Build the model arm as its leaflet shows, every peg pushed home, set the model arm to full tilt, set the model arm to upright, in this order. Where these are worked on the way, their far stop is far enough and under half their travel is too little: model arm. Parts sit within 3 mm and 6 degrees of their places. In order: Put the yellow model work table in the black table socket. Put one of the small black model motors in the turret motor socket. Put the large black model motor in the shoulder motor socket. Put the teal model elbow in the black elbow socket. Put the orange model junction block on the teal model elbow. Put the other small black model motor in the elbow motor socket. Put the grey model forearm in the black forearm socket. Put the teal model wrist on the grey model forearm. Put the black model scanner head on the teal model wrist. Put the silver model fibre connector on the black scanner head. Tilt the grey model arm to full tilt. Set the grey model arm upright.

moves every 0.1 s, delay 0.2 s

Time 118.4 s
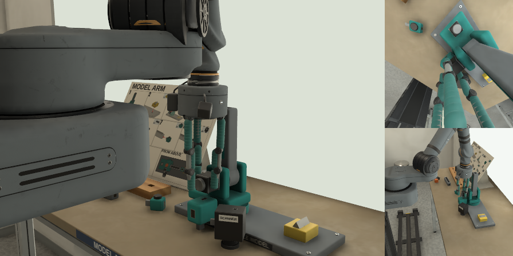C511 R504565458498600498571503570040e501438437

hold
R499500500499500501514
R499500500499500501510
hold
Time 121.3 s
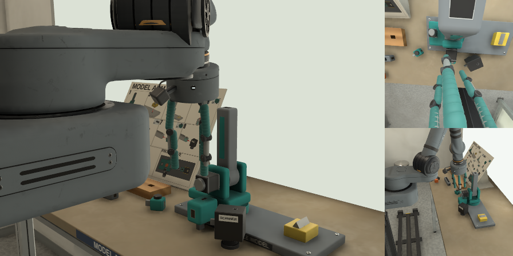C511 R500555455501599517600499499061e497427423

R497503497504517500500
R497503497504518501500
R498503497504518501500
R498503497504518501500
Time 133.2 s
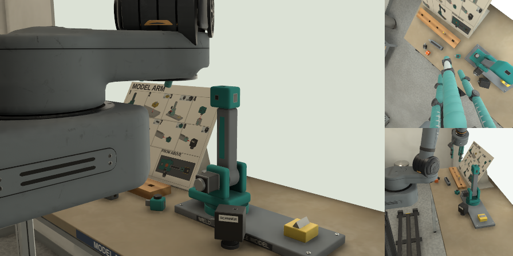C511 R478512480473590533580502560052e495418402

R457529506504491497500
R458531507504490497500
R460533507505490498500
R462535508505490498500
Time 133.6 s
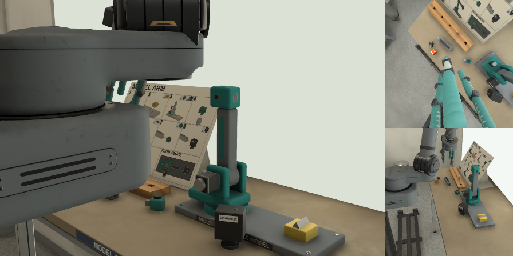C511 R459524482472589535571495571052e488420410

R464536509505490497500
R465538510505489497500
R466539511506489498500
R469540512506489498500
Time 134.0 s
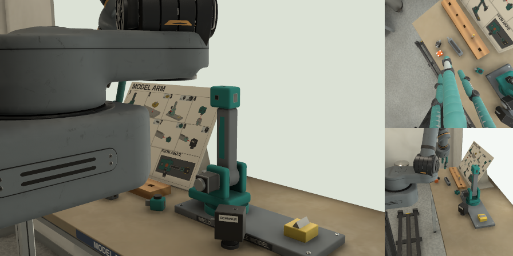C511 R442540485470588536558487580052e479428422

R472542512506489498500
R475544514506488498500e487553507
R477543515506489498500
R483536514504493499500
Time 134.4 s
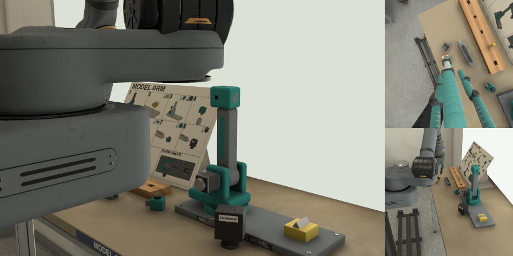C511 R429558490468587538544478587052e470446428

R488528512502497500500
R494516508
hold
hold
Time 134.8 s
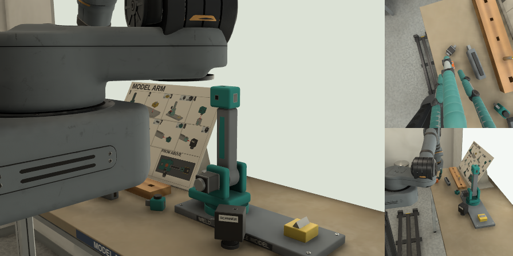C511 R422572495467586538535474590052e465463433

hold
hold
hold
R497510504
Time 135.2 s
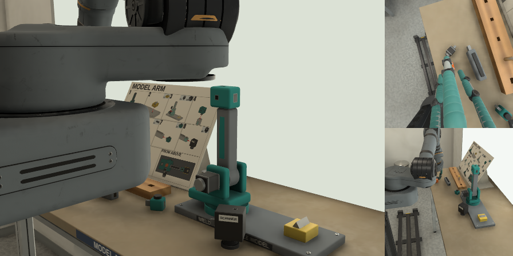C511 R422572496467586539535473590052e465465433

R494519508501500500500
R492522510
R493519509
R495511506
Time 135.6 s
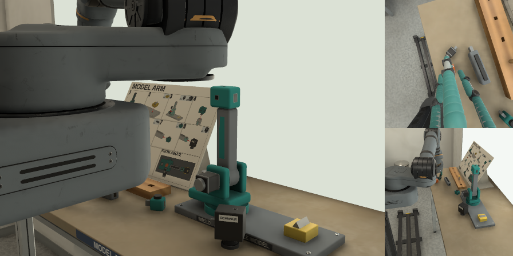C511 R420578498467586539535473590052e464469435

hold
hold
R500499499500500500483
R500500500
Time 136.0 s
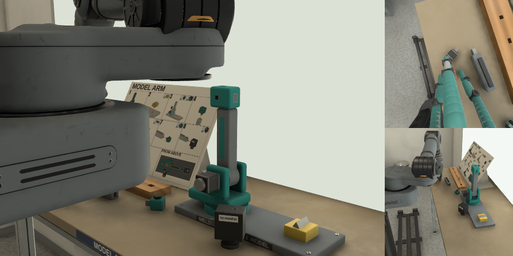C511 R418582500467586539535473590052e462475437

hold
hold
hold
hold
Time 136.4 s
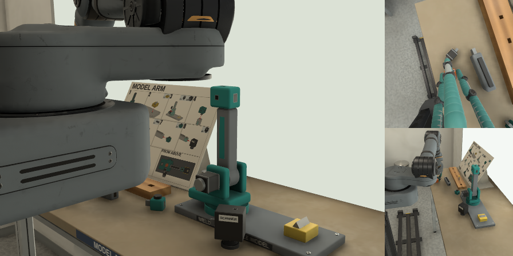C511 R418582500467586539535473590038e462475437

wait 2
R503486499500501500500
R509472498500504500500
R521465496500509499500
R533465494500515499500
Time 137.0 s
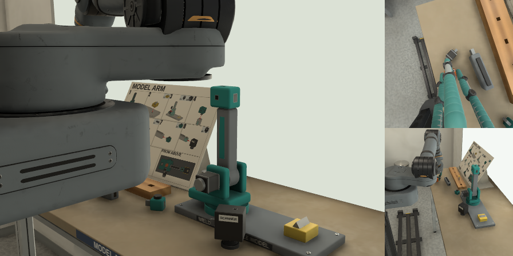C511 R419578500467585540536472589038e463473436

R539465492499518500500
R540465491499518500500
R540466492499518499500
R540466492499519499500
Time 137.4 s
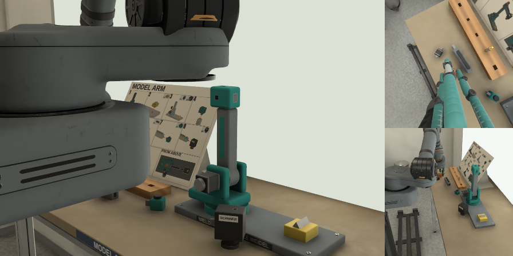C511 R433562497476585546555473579038e468457430

R540466492499519499500
R540466492499519499500
R541466492499519499500
R541467492499519499500e508462491
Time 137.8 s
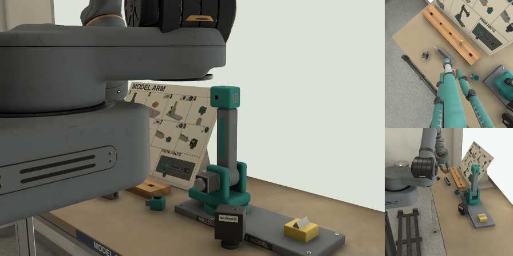C511 R450547493489585551574473562038e474440424

R541467492499519499500e506465490
R540468492499519499500e503470485
R540468491500519499500e501476480
R541468491500520499500e502483474
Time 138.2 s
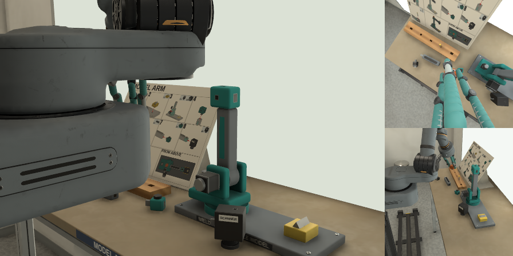C511 R468532490502586551588474540038e478425418

R542468490500520499500e505489473
R543469489499519499500
R544469490499519499500
R544471489499519500500
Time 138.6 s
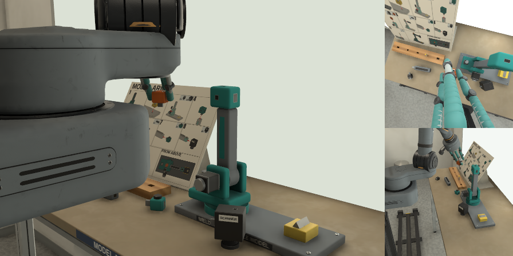C511 R485519485516586549596474514038e481417408

R544473488500519500500
R545475488500519499500
R545479487500518499500
R542486488500517499500
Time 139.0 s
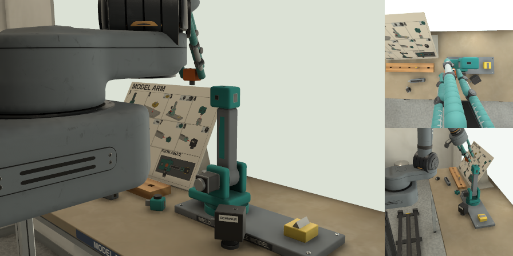C511 R504507480528586542596475488038e485416398

R527502492500511499500
R511515496
R502513500500501499500
hold
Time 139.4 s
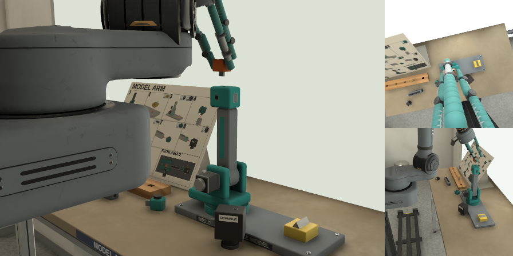C511 R518504476536586535592474469038e488416396

hold
R500500499
hold
R500504499
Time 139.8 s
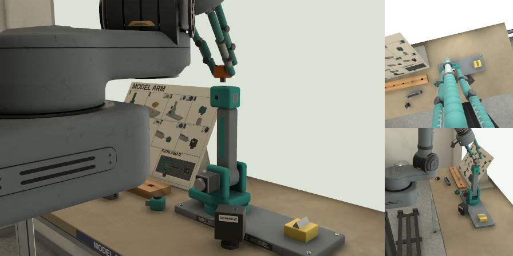C511 R518506476537586535591474469038e487416398

R501507499
R501508499
R500506499499500501500
R500503500
